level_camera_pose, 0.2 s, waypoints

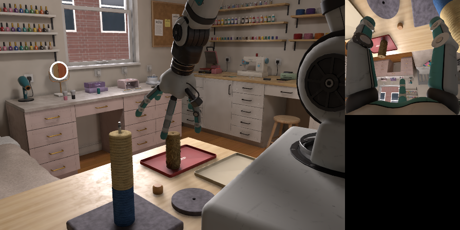R -8 203 805, -21 89 40, -86 -36 36, 158, tips 0 -90 147, 85 -28 147, 53 73 147, -53 73 147, -86 -28 147. Camera 519, 0 25 97, 100 1 0
R498551451479589540414464536158t500500500i500500500m500500500r500500500l500500500

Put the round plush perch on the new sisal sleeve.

R502563454483590540415466541158l501500500
